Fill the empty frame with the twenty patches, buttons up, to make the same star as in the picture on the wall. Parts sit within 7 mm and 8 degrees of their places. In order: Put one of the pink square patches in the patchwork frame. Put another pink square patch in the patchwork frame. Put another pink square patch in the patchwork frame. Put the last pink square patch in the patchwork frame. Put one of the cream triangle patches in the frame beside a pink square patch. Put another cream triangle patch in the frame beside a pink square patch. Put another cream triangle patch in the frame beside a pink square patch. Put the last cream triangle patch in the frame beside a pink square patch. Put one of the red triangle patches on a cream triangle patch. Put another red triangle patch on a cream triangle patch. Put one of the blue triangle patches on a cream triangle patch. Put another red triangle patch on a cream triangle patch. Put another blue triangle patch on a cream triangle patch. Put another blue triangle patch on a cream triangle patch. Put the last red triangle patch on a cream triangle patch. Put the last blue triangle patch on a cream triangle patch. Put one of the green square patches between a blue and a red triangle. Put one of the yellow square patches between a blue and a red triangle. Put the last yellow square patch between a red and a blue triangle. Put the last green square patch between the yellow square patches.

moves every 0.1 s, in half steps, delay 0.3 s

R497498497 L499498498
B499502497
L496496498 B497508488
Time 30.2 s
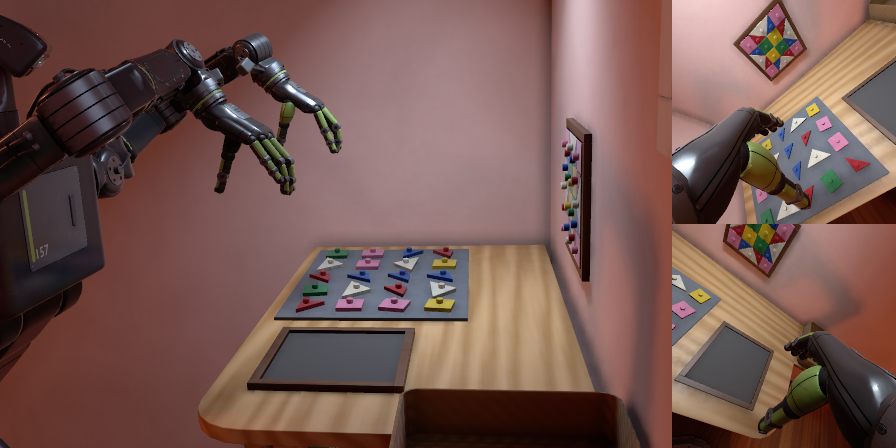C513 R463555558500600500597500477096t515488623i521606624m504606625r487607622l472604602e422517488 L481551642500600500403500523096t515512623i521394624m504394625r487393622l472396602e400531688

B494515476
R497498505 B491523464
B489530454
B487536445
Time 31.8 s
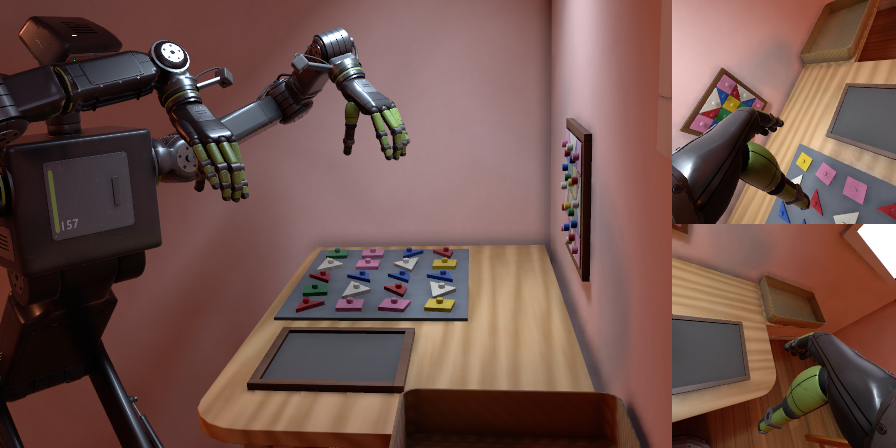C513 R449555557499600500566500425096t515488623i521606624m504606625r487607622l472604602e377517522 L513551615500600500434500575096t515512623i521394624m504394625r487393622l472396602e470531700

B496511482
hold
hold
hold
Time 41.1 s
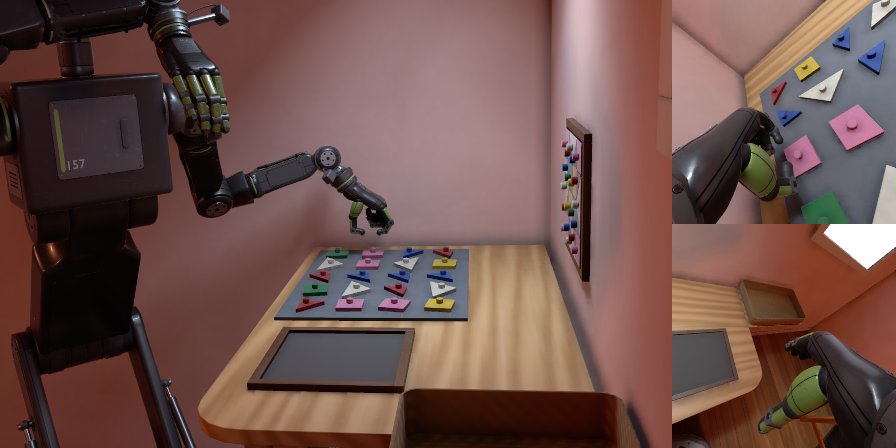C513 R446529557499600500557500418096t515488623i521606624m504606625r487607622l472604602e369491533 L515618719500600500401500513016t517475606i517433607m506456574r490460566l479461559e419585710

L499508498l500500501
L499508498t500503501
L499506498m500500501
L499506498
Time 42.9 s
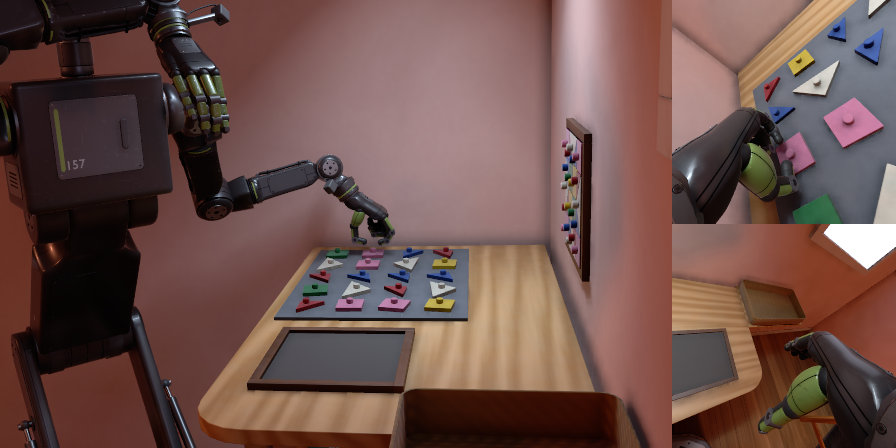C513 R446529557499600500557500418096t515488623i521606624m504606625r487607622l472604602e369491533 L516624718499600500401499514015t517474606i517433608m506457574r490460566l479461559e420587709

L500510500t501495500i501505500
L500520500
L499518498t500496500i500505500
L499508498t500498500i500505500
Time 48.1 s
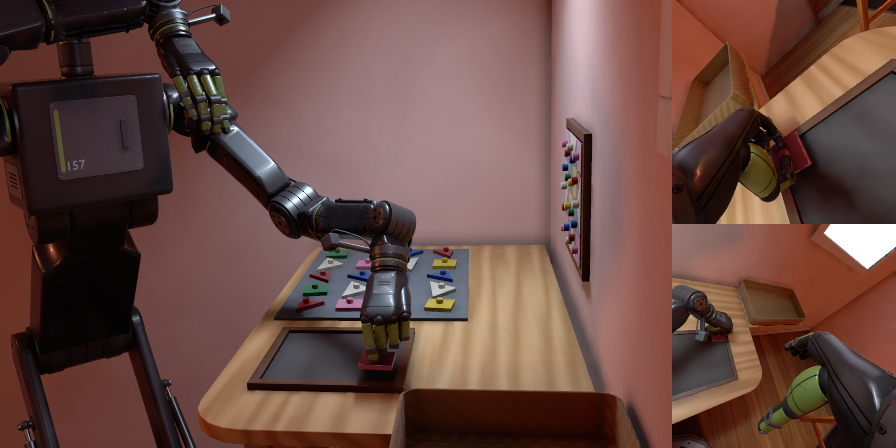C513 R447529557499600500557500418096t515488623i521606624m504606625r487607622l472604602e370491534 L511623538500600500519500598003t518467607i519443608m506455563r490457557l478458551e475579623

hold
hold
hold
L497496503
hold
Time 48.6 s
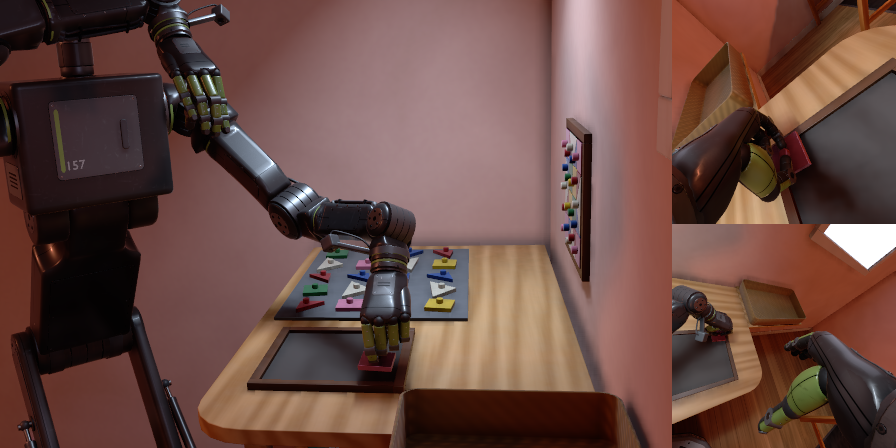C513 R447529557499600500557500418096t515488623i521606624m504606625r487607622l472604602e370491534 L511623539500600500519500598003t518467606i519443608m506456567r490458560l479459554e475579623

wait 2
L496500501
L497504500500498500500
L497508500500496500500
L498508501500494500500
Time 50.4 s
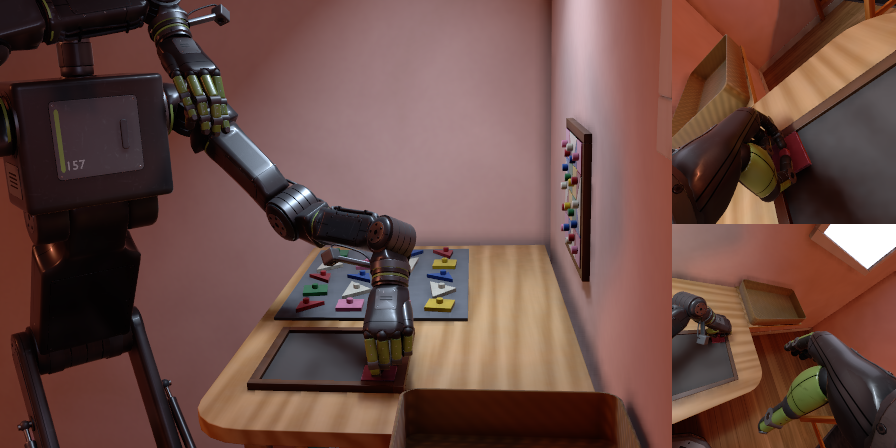C513 R447529557499600500557500418096t515488623i521606624m504606625r487607622l472604602e370491534 L511629538499600500515500599003t518467606i519443608m506456567r490458560l479459554e474580622

Lt500499500i500502499
Lt500499500i500501500
Lt500502500i500498500
Lt500505501i500496500
Lt499509500i499489500m500500501r500500501l500500501
Lt499508500i499491499m500500504r500500502l500501502
Lt500502499m500500505r500500503l500500503
Li499499500m500500505l500500503
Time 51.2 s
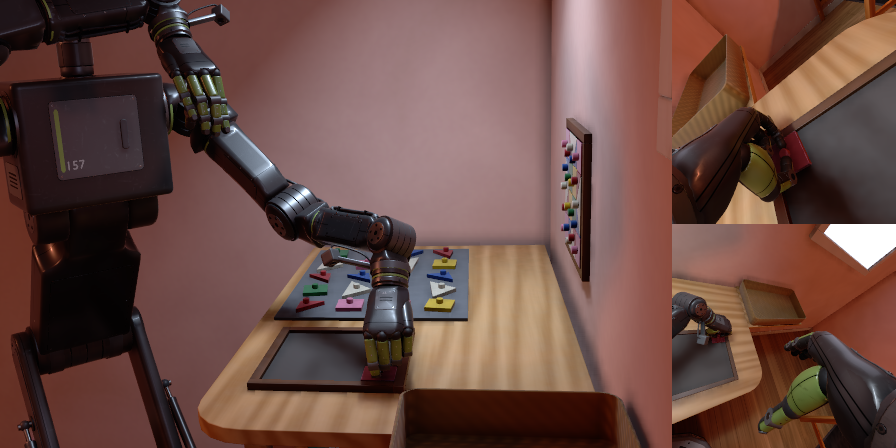C513 R447529557499600500557500418096t515488623i521606624m504606625r487607622l472604602e370491534 L511629538499600500515500599006t518469607i519441608m506456567r490458560l479459554e474580622

L498492501r500500502l500500502
L498484501t500499500m500500502r500500502l500500502
L499474508
L501468523500502500500l500500501
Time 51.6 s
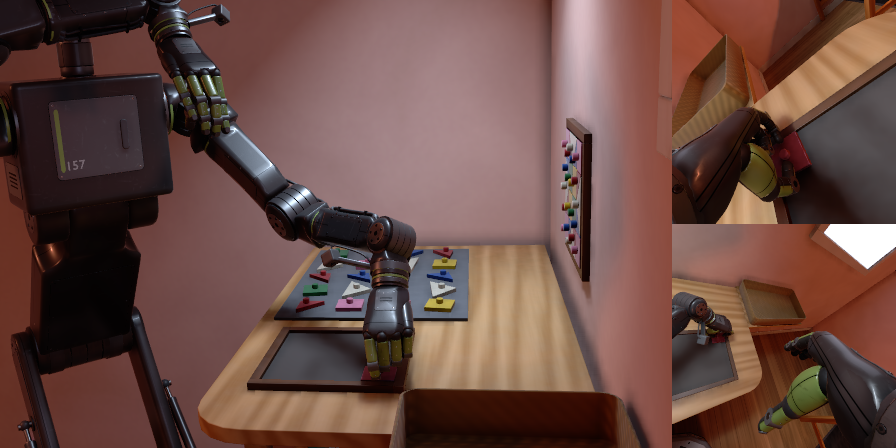C513 R447529557499600500557500418096t515488623i521606624m504606625r487607622l472604602e370491534 L511629538499600500515500599016t518475606i518432608m506456572r490458562l478460557e474580622

L503468541500506500500r500501501
L507472565500508500500l501501501
L510478583500512500500r500501501
L512486595500514500500r500501501
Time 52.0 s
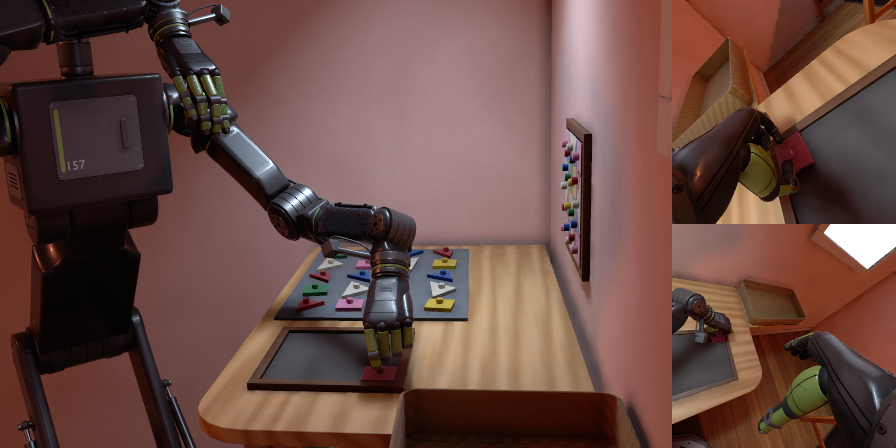C513 R447529557499600500557500418096t515488623i521606624m504606625r487607622l472604602e370491534 L511624540500600500516500599015t518474606i517432608m506456574r490458564l478460559e475580624

L513492599500514500500e508512569
L513496599501514502500
L511498598500514503500
L511500600501514502500
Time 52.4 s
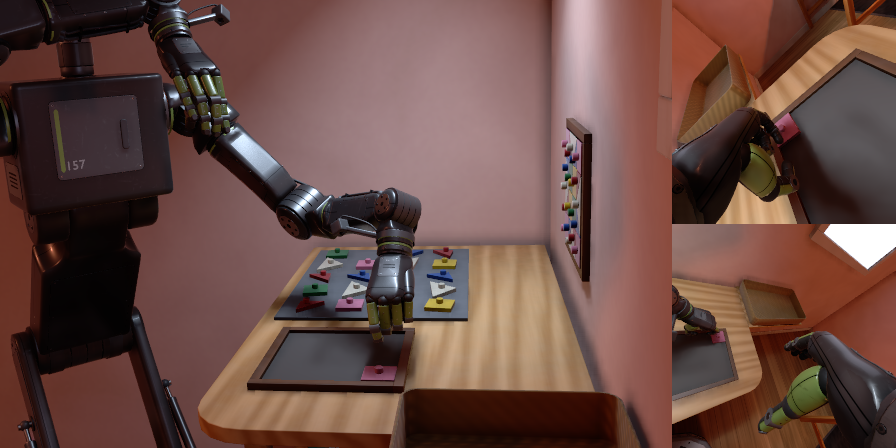C513 R447529557499600500557500418096t515488623i521606624m504606625r487607622l472604602e370491534 L514620557500600500524500597015t518474606i517432608m506456574r490460566l479461560e478583638

L511498600500516500500
L513498599500516500500
L513498599501514502500
L513498599501514502500
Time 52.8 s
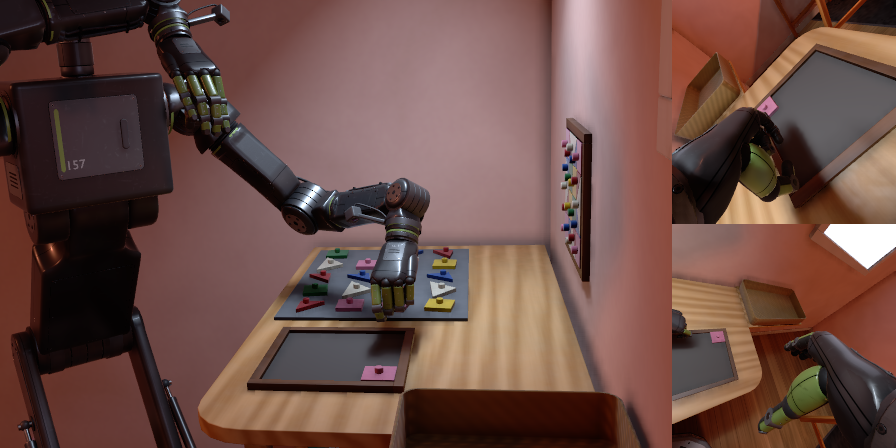C513 R447529557499600500557500418096t515488623i521606624m504606625r487607622l472604602e370491533 L517620579500600500535500594015t518474606i517432608m506456574r490460566l479461560e479585655

L510500596500514500500
L511508590500512500500
L509514576501510502500
L505518556501508502500
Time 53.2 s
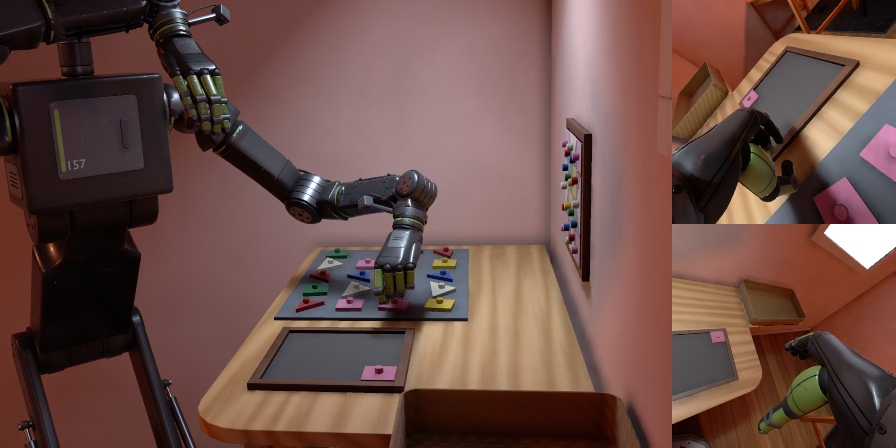C513 R447529557499600500557500418096t515488623i521606624m504606625r487607622l472604602e369491533 L520620601500600500545500589015t518474606i517432608m506456574r490460566l479461560e480582670

L501516533502506499500
hold
hold
hold
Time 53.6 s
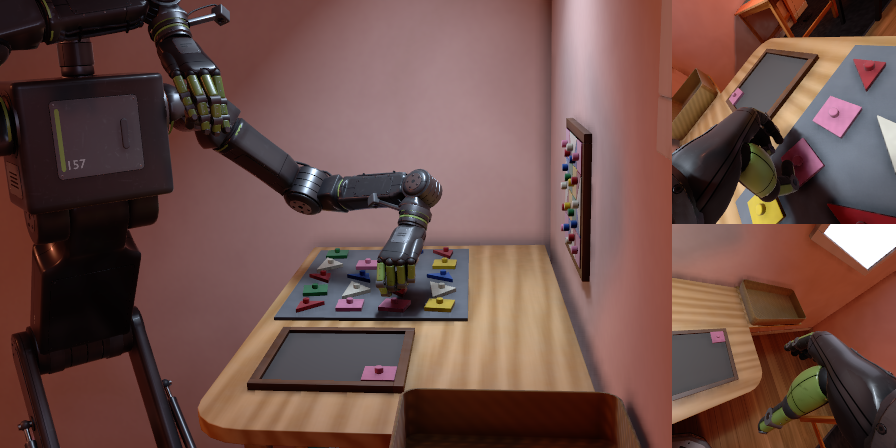C513 R447529557499600500557500418096t515488623i521606624m504606625r487607622l472604602e369491533 L522623618500600500553501585015t518474606i517432608m506456574r490460566l479461560e478580679

hold
L497510503t500495500i501505500
L497520503
L496518501i501506500
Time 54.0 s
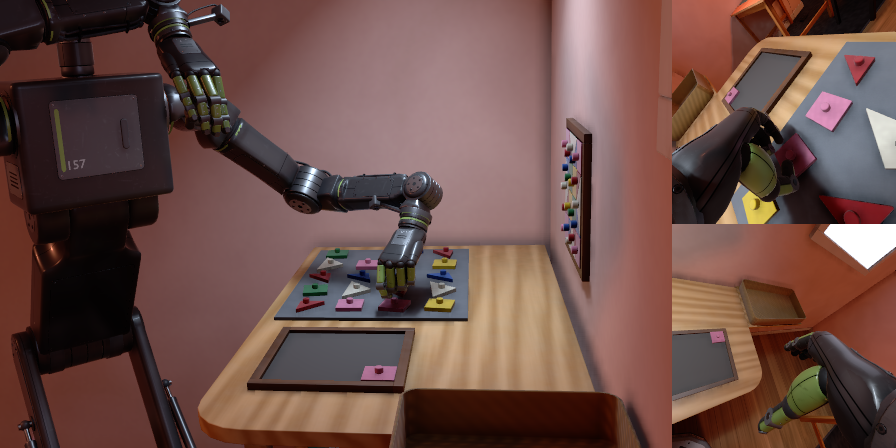C513 R447529557499600500557500418096t515488623i521606624m504606625r487607622l472604602e369491533 L523624619500600500554500584015t518474606i517432608m506456574r490460566l479461560e478580680

L497508500t500498500i501505500
Li500505500
L497498500t500498500i500506500
Lt500497500i500506500
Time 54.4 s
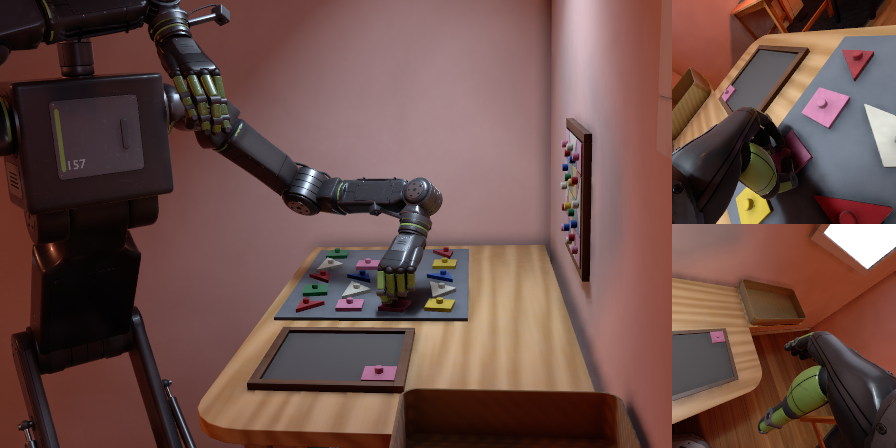C513 R447529557499600500557500418096t515488623i521606624m504606625r487607622l472604602e369491533 L523628619500600500554500584008t518469607i518437608m506456574r490460566l479461560e478581680

Lt500500499i500501499
Lt500498498i500502497m500500499r500500499l500500499
L498496501t500496497i501504496m500500497r500500497l500500497
L497488500i501504498l501500497
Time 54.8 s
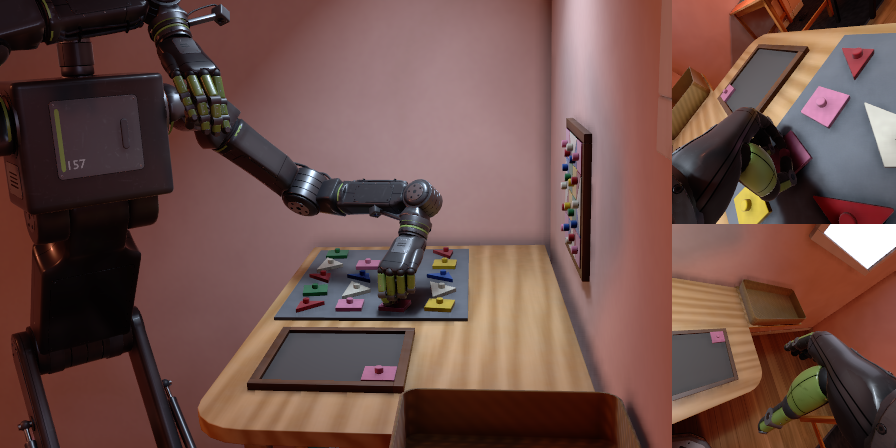C513 R447529557499600500557500418096t515488623i521606624m504606625r487607622l472604602e369491533 L523628619500600500554500584003t518468607i518443609m506456574r490460566l479461560e477581680

L496476498i501505498m500500497r500500497
L495466488500498500500t500497499m500500497r500500497l501499498
L494460474500496500500m500500497l500500498
L491464452500492500500i501506497m500500497r500500497l500500498
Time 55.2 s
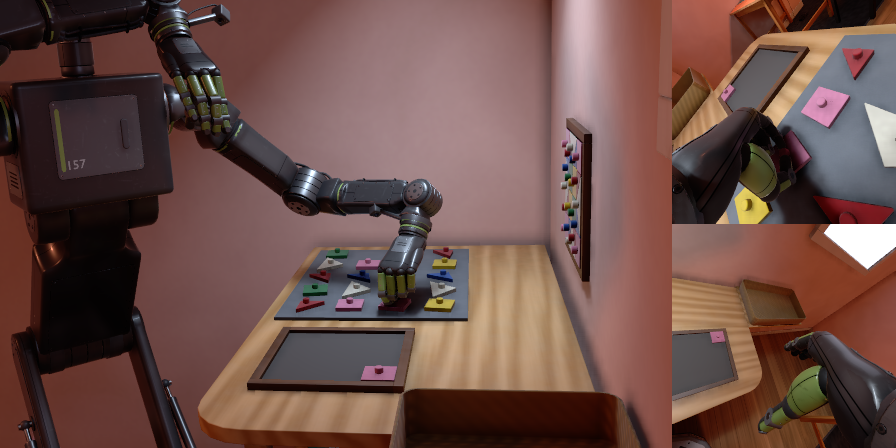C513 R447529557499600500557500418096t515488623i521606624m504606625r487607622l472604602e369491533 L523627619500600500554500584003t518467606i518442608m506456572r490460563l479461557e478581680

L490470432500490500500m500500497r500500497l500500498
L488480421500490500500
L485486416500488500500m500500497r500499498l500499498
L485492416499488498500e500516440
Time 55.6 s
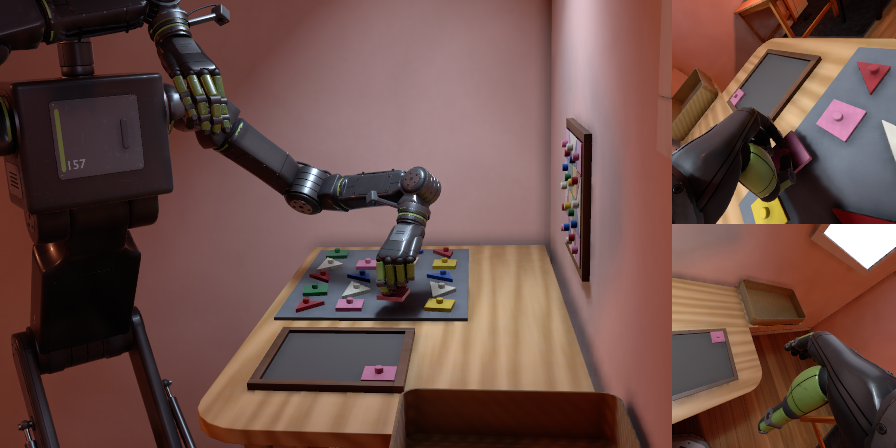C513 R447529557499600500557500418096t515488623i521606624m504606625r487607622l472604602e369491533 L522620613500600500551500586002t518466606i519442608m507456568r490460560l479460555e479580678

L485496416499488498500
L486502421500488500500m500499498r499499499l500499499
L488508429499490498500
L489516447499492498500
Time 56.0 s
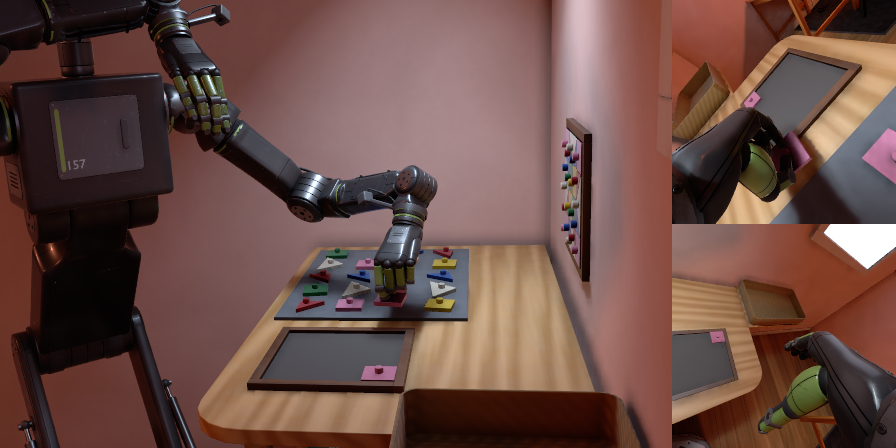C513 R447529557499600500557500418096t515488623i521606624m504606625r487607622l472604602e369491533 L519618595500600501543499590003t518466606i518442608m507456565r490459558l479460552e480582666

L492520465r500499499l500499499
L494520484
L497518497499498498500
L497510503
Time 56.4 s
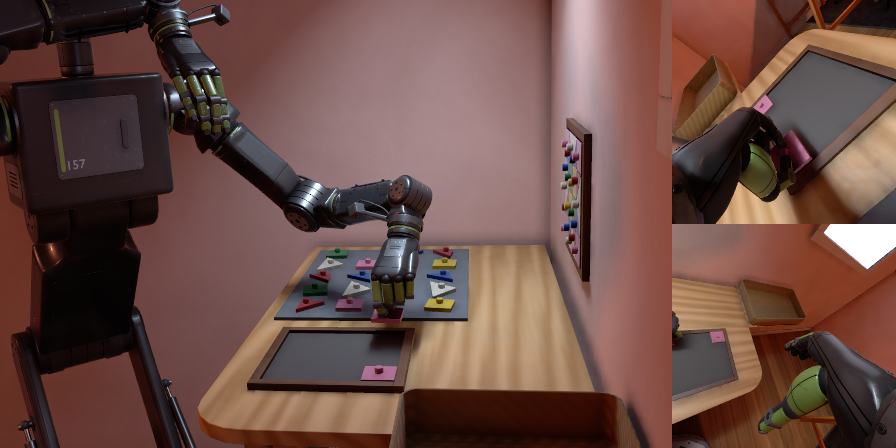C513 R447529557499600500557500418096t515488623i521606624m504606625r487607622l472604602e370491533 L517620580500600501536499593003t518466606i518442608m507455563r490459557l478459552e480584655

hold
L497496500
hold
hold
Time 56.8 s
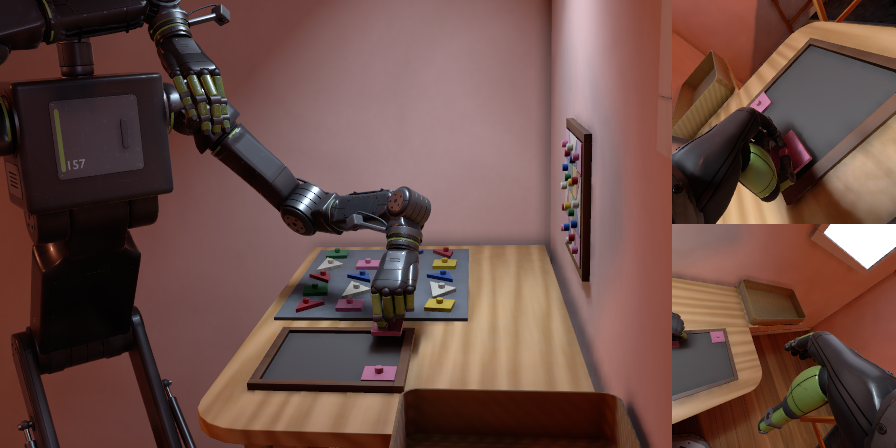C513 R447529557499600500557500418096t515488623i521606624m504606625r487607622l472604602e370491533 L517624578500600500534500594003t518466606i518442608m507455563r490458556l478458551e478585654

hold
L498498501
L498502501500498500500
L498506501500496500500
L496508501
L497508503
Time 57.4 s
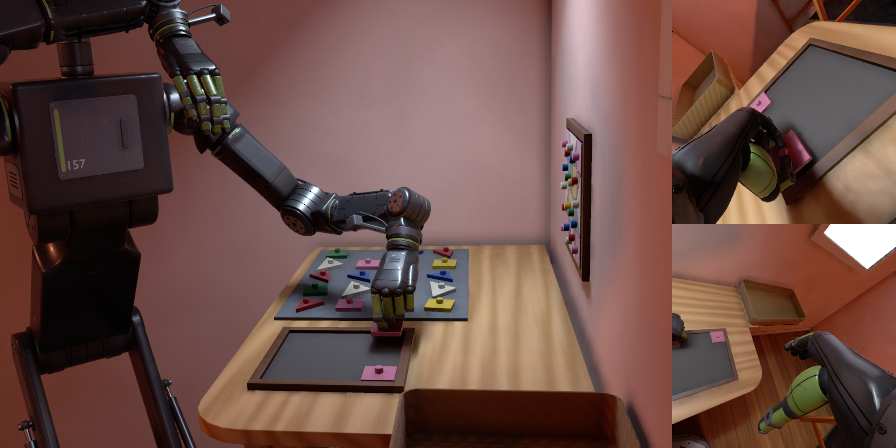C513 R447529557499600500557500418096t515488623i521606624m504606625r487607622l472604602e370491533 L517625578500600500534500594003t518466606i518442608m507455563r490458556l478458551e478585654

L498508501
L500506503
L500504503
L501504504
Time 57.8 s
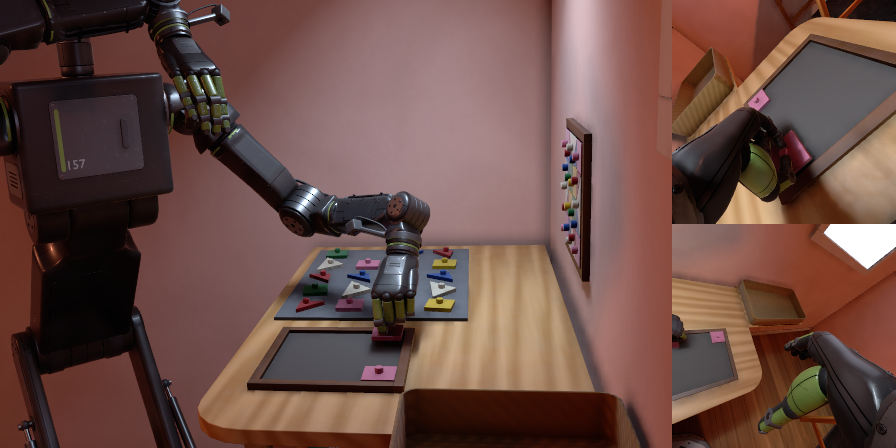C513 R447529557499600500557500418096t515488623i521606624m504606625r487607622l472604602e370491533 L517627578500600500533500594003t518466606i518442608m507455563r490458556l478458551e478586654

L501502502
L500500503
L498500501
hold
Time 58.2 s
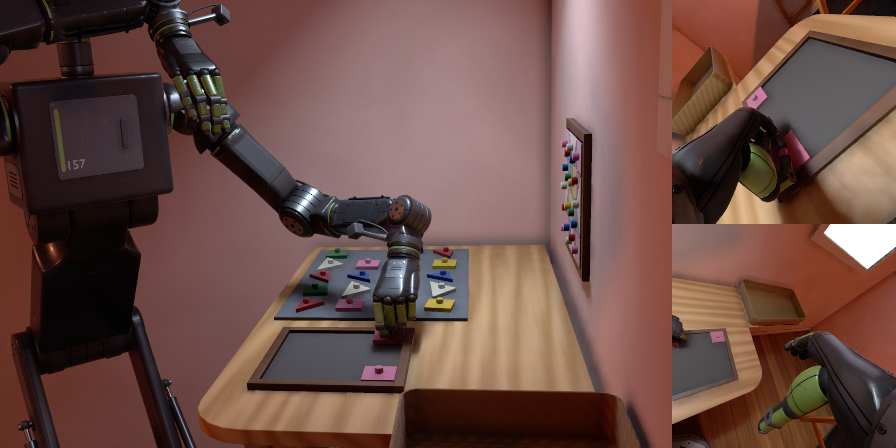C513 R447529557499600500557500418096t515488623i521606624m504606625r487607622l472604602e370491533 L517628578500600500533500594003t518466606i518442608m507455563r490458556l478458551e477586654

hold
Lt501498499i501504498r500499500
Lt500499499i500502499
Lt500501500i500499500r500501500
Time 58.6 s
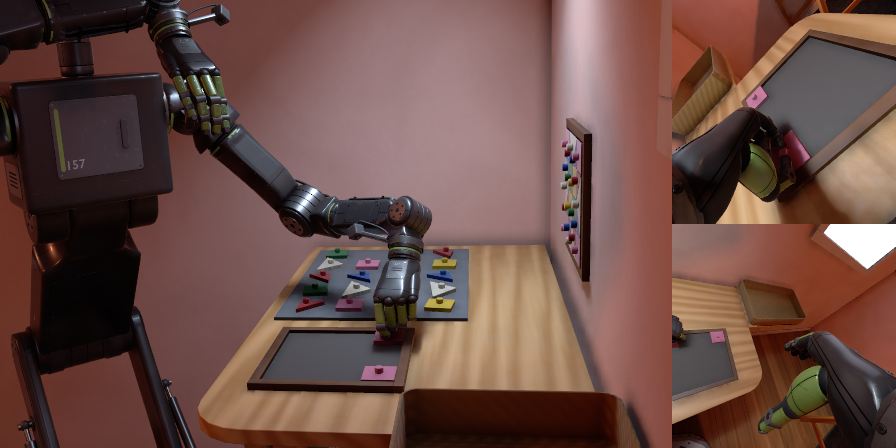C513 R447529557499600500557500418096t515488623i521606624m504606625r487607622l472604602e370491533 L518629578500600500533500594003t518466606i519442608m507455563r490458556l478458551e478586654

L498496501t500504500i500497500r500501500
Lt500506500i500495500
Lt499508500i498490499m500501505r500501504l501502502
Lt499504500i498493499m500501506r500501503l501503504
Li499496500m500500506r500501507l500501504
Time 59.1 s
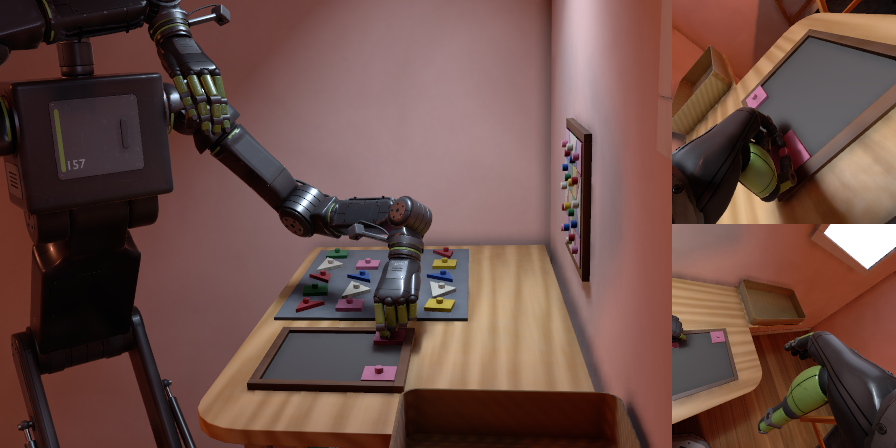C513 R447529557499600500557500418096t515488623i521606624m504606625r487607622l472604602e370491533 L518629578500600500533500594007t518469606i519440608m507455563r490458556l478458551e478586654

Lt500499500m500500506l500501503
L496488501m500500505
L497478503m500500504r500500502l500500502
L497470518r500500502l500500502
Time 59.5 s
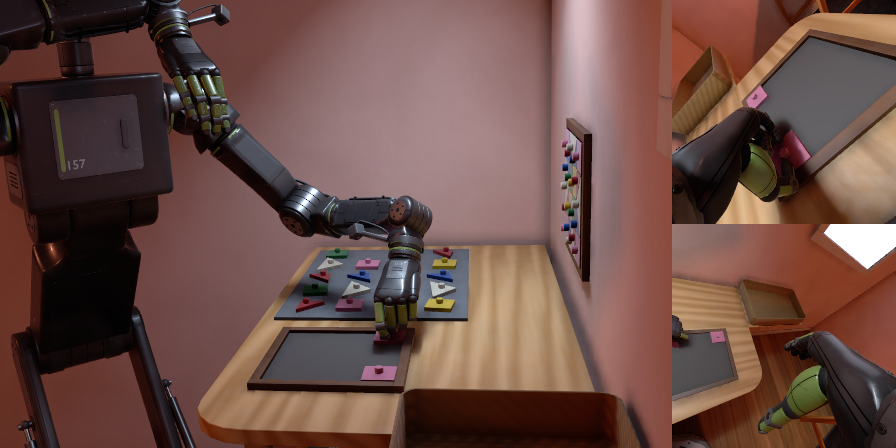C513 R447529557499600500557500418096t515488623i521606624m504606625r487607622l472604602e370491533 L518629578500600500533500594016t517474606i517432608m507456569r490460562l478460555e478586654

L497466537r500500502
L496470564l500500502
L494476586
L494484602l501500501
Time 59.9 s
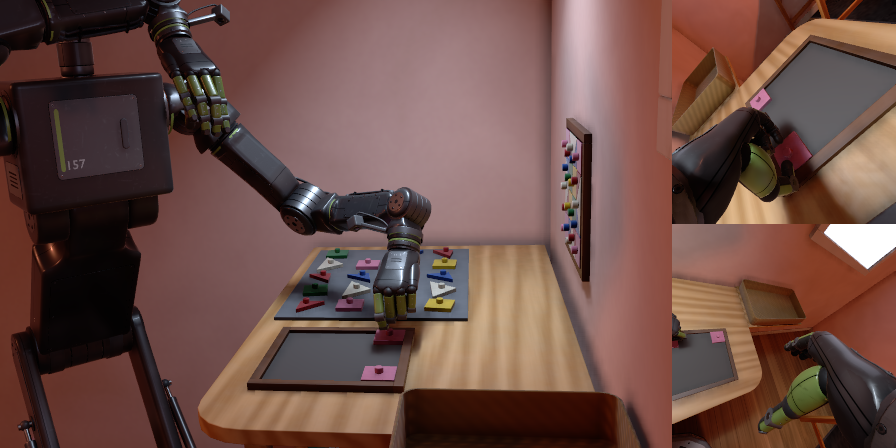C513 R447529557499600500557500418096t515488623i521606624m504606625r487607622l472604602e370491533 L518624581500600500533500594015t517474606i517432608m507456574r490460565l478460557e478586655

L493492607l501501501
L493496610e475494579
L493496610501502502500e471494574
L492498611e468490571
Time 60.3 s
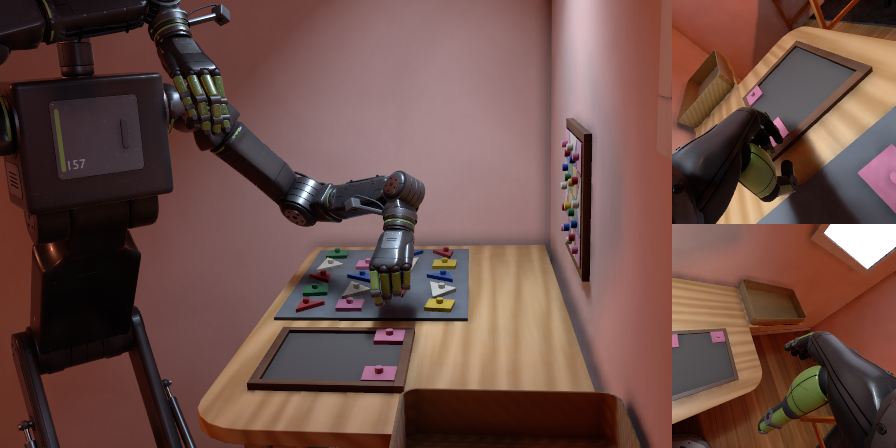C513 R447529557499600500557500418096t515488623i521606624m504606625r487607622l472604602e370491533 L517620604501600500533500594015t517474606i517432608m507456574r490460566l479461559e475584677

L492498611
L493498610
L494498612
L493500613
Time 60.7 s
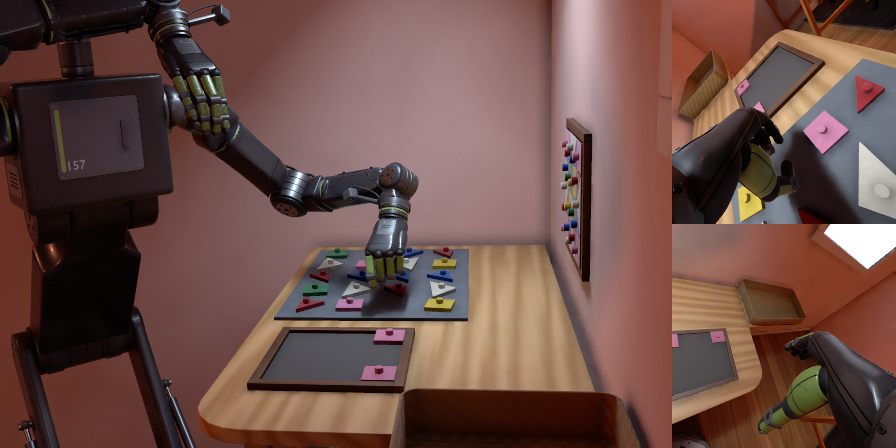C513 R447529557499600500557500418096t515488623i521606624m504606625r487607622l472604602e369491533 L516620625500600500534500594015t517474606i517432608m507456574r490460566l479461560e470583689

L492500611501502502500
L492498609
L493498610
L492500611
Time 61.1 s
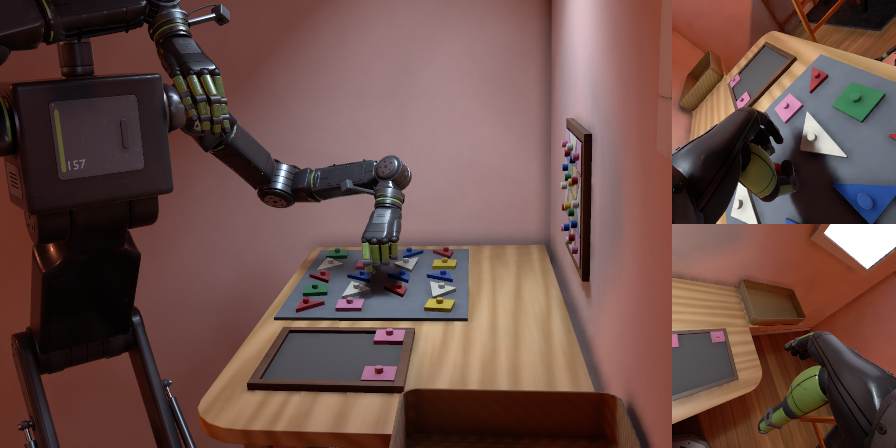C513 R447529557499600500557500418096t515488623i521606624m504606625r487607622l472604602e369491533 L515620650500600500534500594015t517474606i517432608m507456574r490460566l479461560e461580702

L490500610e479474534
L492504603e486464536
L495512593e493470526
L495518569
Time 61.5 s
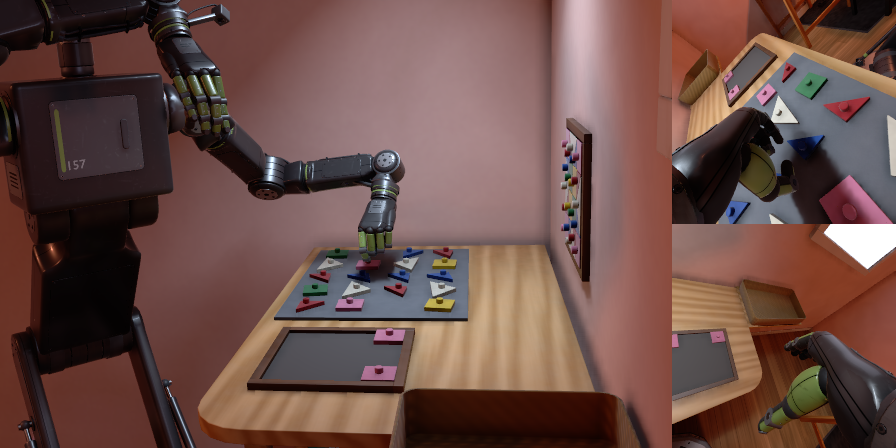C513 R447529557499600500557500418096t515488623i521606624m504606625r487607622l472604602e369491533 L513620674500600500535500594015t517474606i517432608m507456574r490460566l479461560e454577710

L495520544500502500500
L497514521
hold
hold
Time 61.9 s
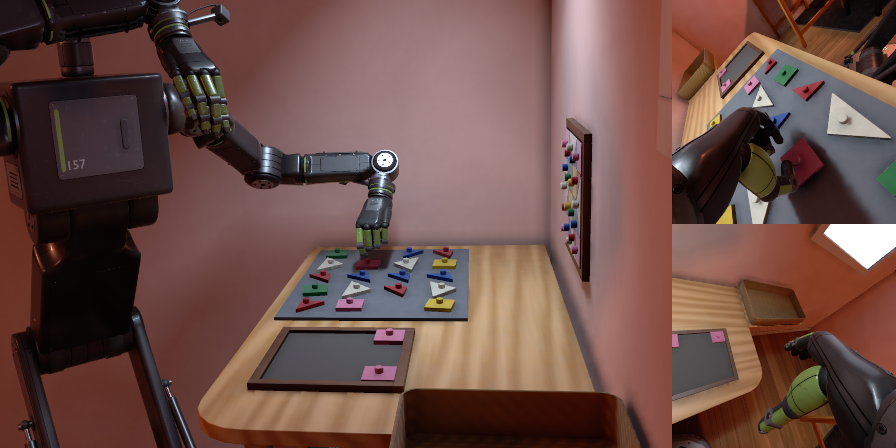C513 R447529557499600500557500418096t515488623i521606624m504606625r487607622l472604602e369491533 L513623692500600500535500594015t517474606i517432608m507456574r490460566l479461560e451571716

hold
hold
hold
hold
